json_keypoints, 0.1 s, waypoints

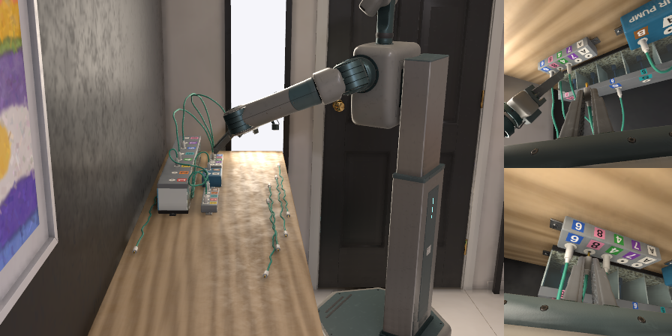R 836 18 63, 46 54 -71, -76 65 0, 12. L 684 93 181, 79 13 -59, -16 99 0, 12. Base. Camera -860 2262 827, 53 -80 -29, -83 -56 1
{"right": {"points": [781.0, -46.5, 148.2, 848.4, 7.6, 63.4, 823.9, 28.6, 63.5]}, "left": {"points": [588.9, 78.1, 252.3, 681.6, 109.3, 181.0, 686.8, 77.4, 181.1]}, "base": [0.0, 0.0, 0.000]}

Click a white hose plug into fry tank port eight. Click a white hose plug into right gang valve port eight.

{"right": {"points": [780.7, -46.2, 140.4, 842.9, 11.6, 55.0, 827.7, 24.6, 55.1]}, "left": {"points": [589.0, 77.9, 252.2, 682.7, 103.2, 180.9, 685.9, 83.2, 181.0]}, "base": [-0.3, 0.3, 0.000]}
